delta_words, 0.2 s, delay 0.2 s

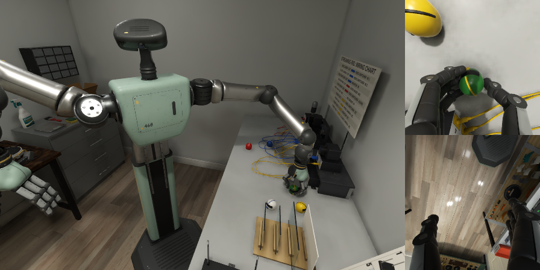R -504 418 383, 0 100 0, 99 0 12, 126, tips 0 -75 145, 23 74 147, 0 74 147, -23 74 147. L 468 739 778, -1 100 1, -71 -1 70, 40, tips 0 28 145, 23 -20 145, 0 -30 147, -23 -19 145. Base. Camera 764, -1 46 89, 100 2 0

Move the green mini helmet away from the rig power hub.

R right 1i500500500m500500500r500500500 L down 1 tipaway 0 open 12t500508500i500490501m500492500r500489501 B500500500
